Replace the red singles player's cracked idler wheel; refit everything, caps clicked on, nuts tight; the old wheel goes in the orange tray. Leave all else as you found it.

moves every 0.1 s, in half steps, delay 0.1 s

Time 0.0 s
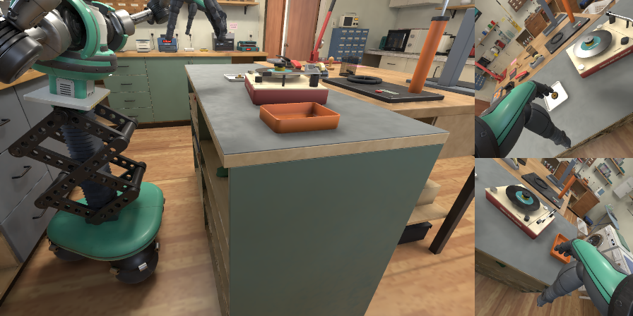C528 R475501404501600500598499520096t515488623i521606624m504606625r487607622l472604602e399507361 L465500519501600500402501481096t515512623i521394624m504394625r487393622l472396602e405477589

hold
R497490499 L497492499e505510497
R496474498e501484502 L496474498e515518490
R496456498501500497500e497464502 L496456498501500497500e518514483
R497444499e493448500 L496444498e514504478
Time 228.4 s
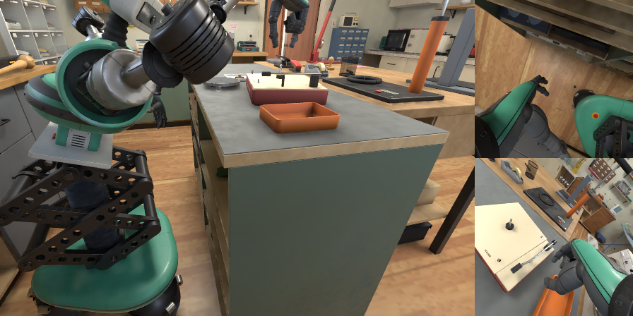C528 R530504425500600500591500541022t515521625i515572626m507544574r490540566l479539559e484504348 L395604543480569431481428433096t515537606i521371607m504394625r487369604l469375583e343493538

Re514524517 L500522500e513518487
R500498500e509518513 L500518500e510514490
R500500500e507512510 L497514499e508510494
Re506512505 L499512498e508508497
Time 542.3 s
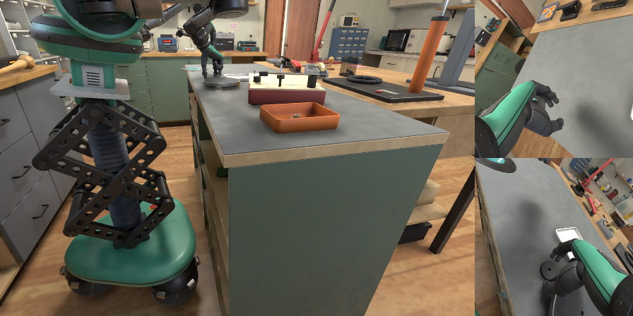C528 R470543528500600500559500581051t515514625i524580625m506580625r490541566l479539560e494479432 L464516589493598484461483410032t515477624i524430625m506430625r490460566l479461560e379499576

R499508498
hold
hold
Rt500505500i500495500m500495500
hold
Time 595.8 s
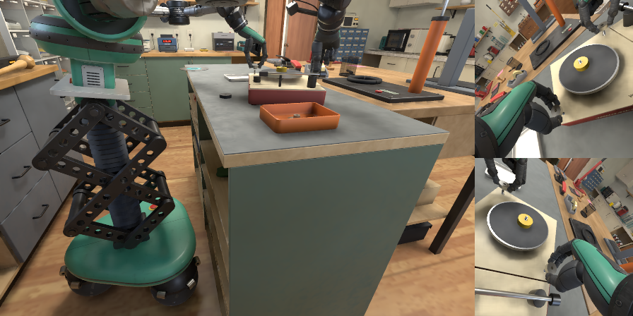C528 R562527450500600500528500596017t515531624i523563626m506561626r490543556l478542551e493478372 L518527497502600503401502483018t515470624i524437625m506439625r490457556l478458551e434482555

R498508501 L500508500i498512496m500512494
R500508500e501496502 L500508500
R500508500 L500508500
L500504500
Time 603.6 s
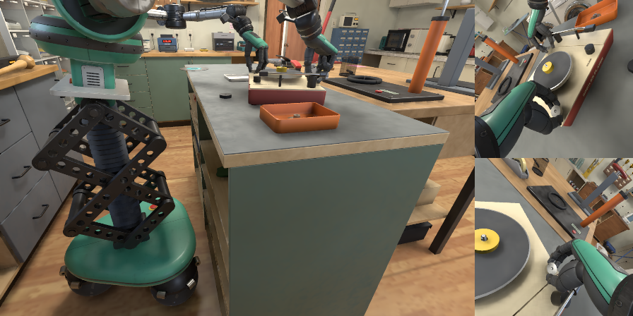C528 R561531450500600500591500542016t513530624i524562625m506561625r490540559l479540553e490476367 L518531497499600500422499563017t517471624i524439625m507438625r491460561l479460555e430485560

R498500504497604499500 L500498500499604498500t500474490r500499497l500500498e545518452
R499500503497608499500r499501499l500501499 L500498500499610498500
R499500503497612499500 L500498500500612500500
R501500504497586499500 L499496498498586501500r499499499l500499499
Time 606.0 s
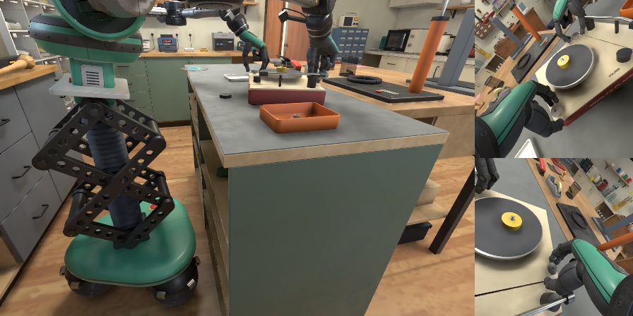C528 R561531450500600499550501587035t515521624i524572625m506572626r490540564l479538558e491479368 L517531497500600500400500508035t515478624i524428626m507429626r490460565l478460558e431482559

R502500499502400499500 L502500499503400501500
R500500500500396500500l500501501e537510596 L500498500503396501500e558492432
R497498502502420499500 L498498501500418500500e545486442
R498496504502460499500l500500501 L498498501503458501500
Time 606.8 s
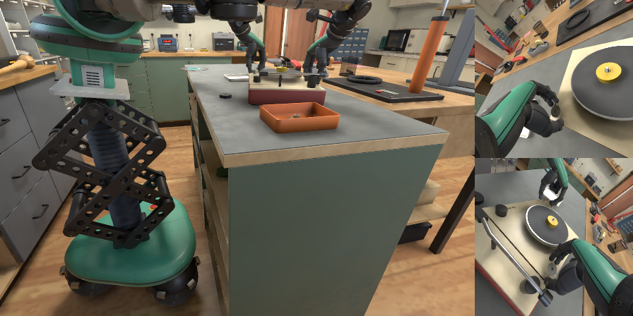C528 R561531450500600501473499596035t515522624i524572625m506572626r490540566l478539559e498483387 L518531497500600500425500433035t515478624i524428626m507429626r490460566l479461559e443480545

R502500499t500503500i500497500m500496500 Lt500497500i500504500m500504500
Rt500505500i500495500m500495500 L499500498500502500500t500495500i500506500m500506500
R499498498500502500500i500495500m500494500
Rt500504500i500495500m500494500 L498498501500502500500t500496500i500506500m500506500
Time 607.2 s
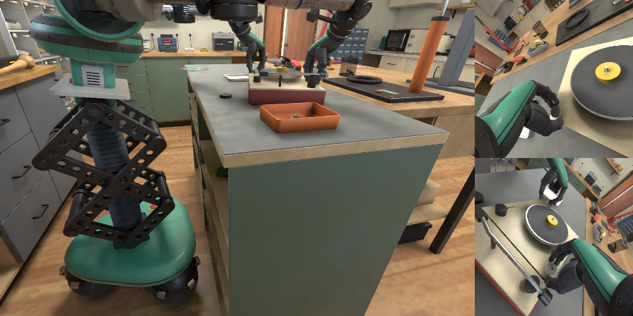C528 R561531450500600501473499596028t515525624i524568625m506568626r490540566l478539560e498483388 L518531497500600500425500434027t515475624i524433626m507433626r490460566l479461559e443480545

R500500500500502500500t500504500i500495500m500494500 Lt500496500i500506500m500506500
Rt500504500i500495500m500494500 L500500500500502500500t500496500i500506500m500501500
R500500500500502500500t500499500i500494500m500499499 Lt499500500i500502500m499502499
R500500500499510498500t501510498i499496499m500495498r500500499l501500499 L499500498500508500500t501490497i499505498m499507497r500500499l500500499
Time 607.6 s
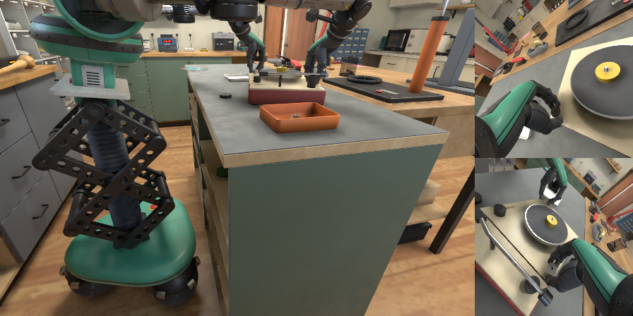C528 R561531450500600501474499597020t515527625i524564626m506562626r490540566l478539560e498483387 L518531497500600500424500435021t515472625i524438626m507436626r490460566l479461559e442480546

R499500498497544499500t502521493i498492496m500491495r500500497l501500497 L500500500500544500500t502480493i498509496m499512495r500500497l500500497
R501500497498580501500t502522493i498492497m500491496 L498500501500582500500i498510496
R499500498500598500500t502521493i498491497m500491496r500500497l501500497e467482413 L498500501500598500500t501480494r500500497l501500497e450502558
R497498499502598499500t503522492i498488496m500489495r500500497l501500497 L498500501498596501500t500478492i498511496m500512495r500500497l501499498
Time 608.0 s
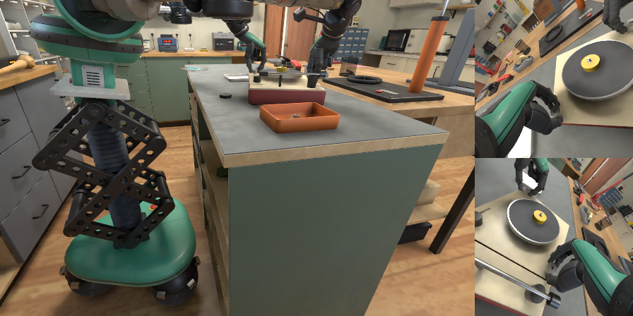C528 R561531450500600499513501599017t515530624i524564625m506562625r490540563l479539557e495483378 L518531497500600500405500468017t517470624i524439625m506438625r490460563l479460557e438481552

R498500501502594499500t503524491i498487496m499488495 L498500501498594501500t500475491i498512496m500513495r500500497l501499498
R498500501502592499500t503526490i498486495r500500497l500500498 L498500501497594499500t500474490i498513495m500514494r500500497l500500498e470504528
R498500501500590500500l500500498 L498500501497592499500r500500497l500500498
R498500501500592500500t504526490r500501497l500501498 L501500502497592499500m499514494l500500498
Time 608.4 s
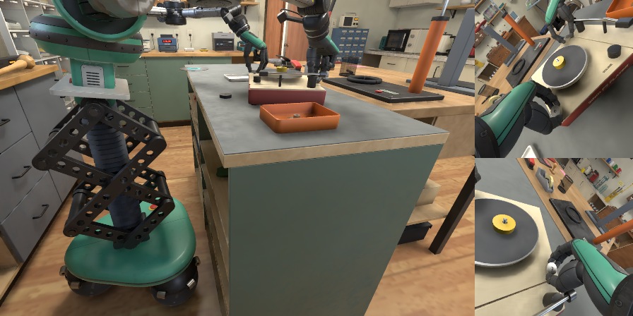C528 R561531450500600500572500569017t514530624i524563625m505561625r490540560l479539554e490478367 L517531497500600500406499534017t517470624i524439625m507437625r491460560l479460554e430482560

R499500503498594501500 L501500502498594501500
R499500503497598499500 L501498502498598501500i498512496r499499498l500499498
R501500502497604499500r499501499l500501499 L501498502498604501500
R501500502497610499500 L501498502497610499500e559512433
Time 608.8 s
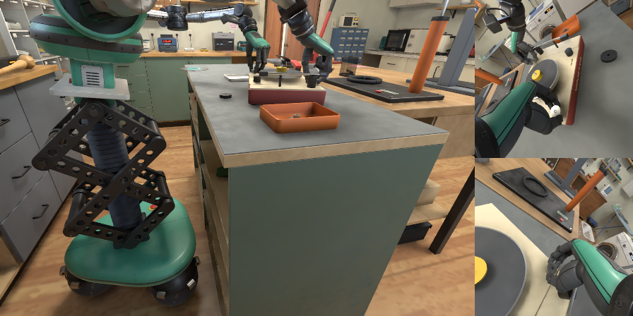C528 R561531450500600501600500509017t514530624i524563625m505561625r490541558l479540552e492476371 L517531497499600501449499586017t517470624i524439625m506438625r490460557l479459552e432487557

R501500502497612499500 L502498499497612499500t499474490r500498499
R501498502497586499500r500501499l500501499 L502498499498586501500
R501498502497542499500 L501498497498544501500
R501498502498512501500
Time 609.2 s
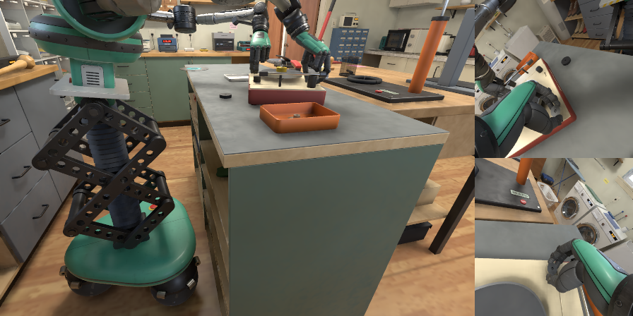C528 R561531450501600501584500445017t513530624i524563625m505561625r490542557l478541551e498476387 L517531497500600500513500599017t517470624i524439625m506438625r490458556l479459551e444489543

hold
Rt505525491i498488496r500501499 Lt499476491m499513494r500499499l500499500
R503498501498498501500t503512497i499494499m500494498r500501500 L502498499501496502500t499488496i499506498m500506497
R503500501498494501500t500499500i500501500m500499500r500499500 L502498499501492502500t500501500i500499500m501500500r500501500l500501500
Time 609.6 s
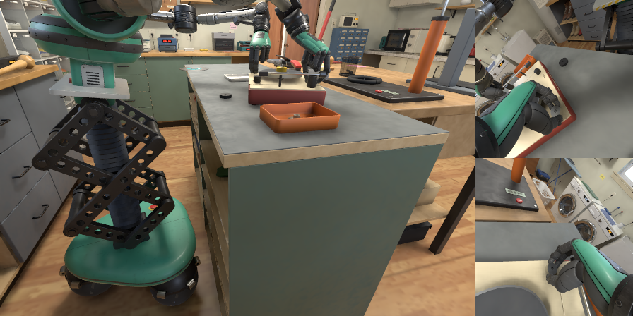C528 R561531450500600500583500444017t514530624i524563625m505561625r490542556l478542551e498476388 L517531497500600500515500599017t516470624i524439625m506437625r490457556l478458551e445488541

R503500501500486500500m500501500r500499500 L502498499500486500500m500499500r500501500l500501500
R500500500500478500500t500499500i500502500m500502500 L502498499500478500500t500501500i500498500m500499500
R500500500499454503500t500499500i500502500m500503500 L500496500500454500500t500501500i500498500m499498500
R500500500499422503500t500498500i500503500m500504500 L500490500502422499500t500502500i500497500m500497500e451492570
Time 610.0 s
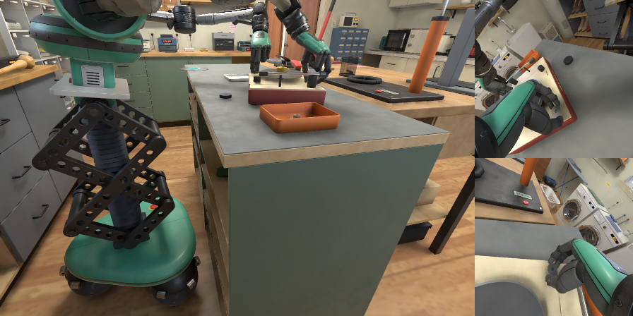C528 R561531450500600500589500455022t513527624i524565625m505563625r490542556l478542551e498476386 L518531497500600500501500600022t516473624i525437625m507436626r490458556l478459551e443489543

R499500498501402502500t501494500i500507500m500509500r500499504l500500503e473502422 L498490501502402499500t499507500i499491500m500492500r500501502l501501503e441480577
R497498499502396499500i500506500m501507500l500499503 L497492499500396500500t499505500i499491500m500494500r500501506e445472562
R497498499503398501500t501497500r500499507l501498506 L497496499499400498500t499503500i499495500l501501506e457468544
R500498500503402501500l500499503 L500498500499404498500
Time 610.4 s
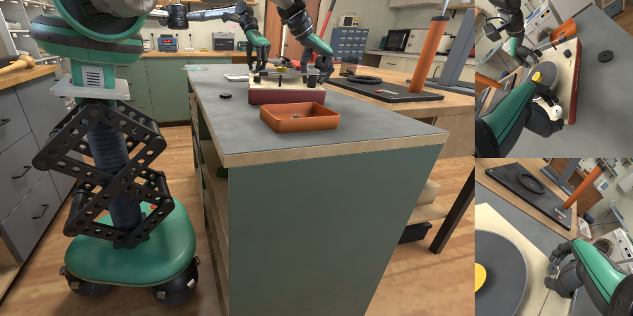C528 R561531450500600499598500521034t514522624i524571625m506571625r490541560l478541553e493476373 L518530497500600501438499578035t516478624i524428625m506429626r490459560l479460554e433486557

R502500499503406501500r500500504 L499504498500406500500r500500502l500500503e488482511
R503498498502408499500r500500502l500500502 L502506499500406500500r500500502l500500502
R502498499502408499500r500500502 L502510499500406500500r500500502l500500502
R502498499503406501500 L500508500500404500500r500500502
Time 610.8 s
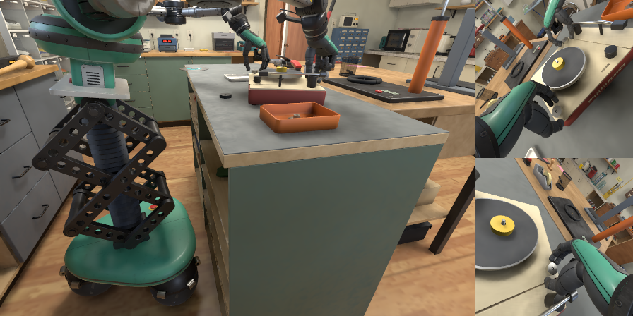C528 R561531450500600499563501578035t514521624i524572625m506572625r490540565l478540557e490479367 L517531497500600500403500523035t515479624i523428625m506428626r490459563l479460558e430481560

R501498502503404501500l500500501 L500502500502402499500r500500502
R501498502502400499500l500500501 L500500500502398499500l500501501
R500498500500396500500 L500498500502396499500
R498498501502422499500 L500498500503424501500r500500501e542496445
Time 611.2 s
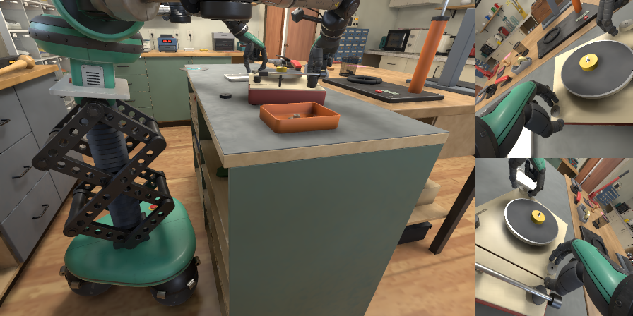C528 R561531450500600500498500600035t514521624i524572625m506572625r490540566l478540559e495484377 L518531497501600499411500454035t515479624i523428625m506428626r490459565l478461559e437480552

R497500502501464502500l501499501 L500498500501464502500
R497498499500492500500
hold
hold
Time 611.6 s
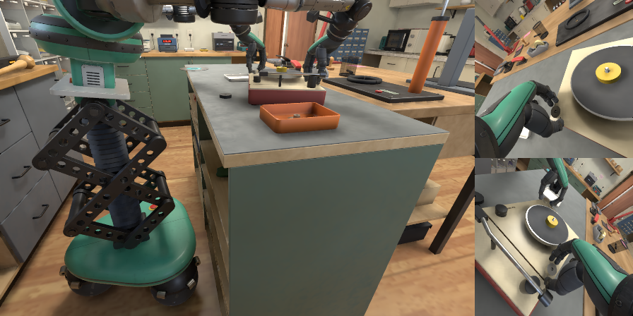C528 R561531450500600501473499596035t514522624i524572625m506572625r490540566l479539560e498485388 L518531497500600500425500434035t515479624i523428625m506428626r490459566l478461560e442480545

R502500499t501501500i500499500m500499500 Li500501500m500502499
R502502499497502499500t501505500i500496500m500495500 Lt500496500i500505500m500506499
R500500500 Lm500505500
R500498500500502500500t500504500i500496500m500495500 L498500501500502500500t500496500i500505500m500504500
